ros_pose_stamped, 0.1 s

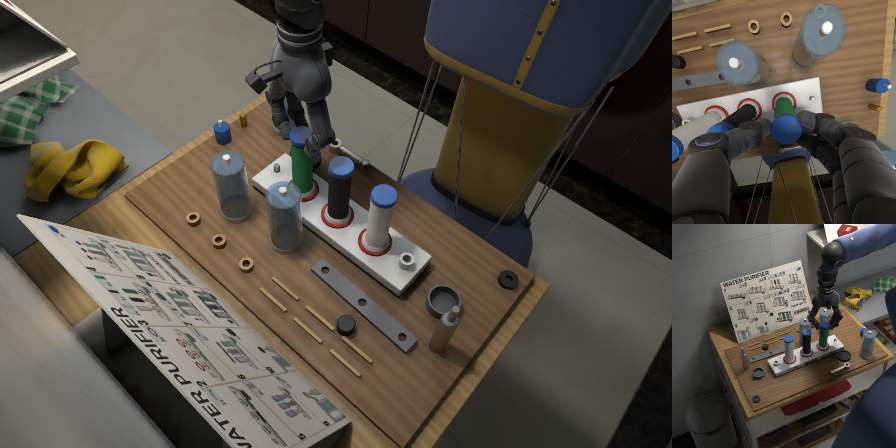R 620 -148 178, 0 0 -100, -33 -94 0, 31, tips 0 -27 177, 15 26 179, -15 27 178. Camera 1069 230 760, -48 -32 -82, -60 80 4
pose: {position: {x: 0.6204, y: -0.1482, z: 0.1778}, orientation: {x: -0.986, y: 0.167, z: 0.001, w: 0.001}}
gripper: {position: 0.0311}
thumb: {thumb_x: 0.0000, thumb_y: -0.0270, thumb_z: 0.1766}
index: {index_x: 0.0152, index_y: 0.0264, index_z: 0.1787}
middle: {middle_x: -0.0152, middle_y: 0.0268, middle_z: 0.1778}

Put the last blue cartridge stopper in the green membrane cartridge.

pose: {position: {x: 0.6234, y: -0.1476, z: 0.1765}, orientation: {x: -0.986, y: 0.166, z: 0.001, w: 0.001}}
gripper: {position: 0.0167}
thumb: {thumb_x: 0.0000, thumb_y: -0.0172, thumb_z: 0.1738}
index: {index_x: 0.0152, index_y: 0.0171, index_z: 0.1763}
middle: {middle_x: -0.0152, middle_y: 0.0193, middle_z: 0.1759}
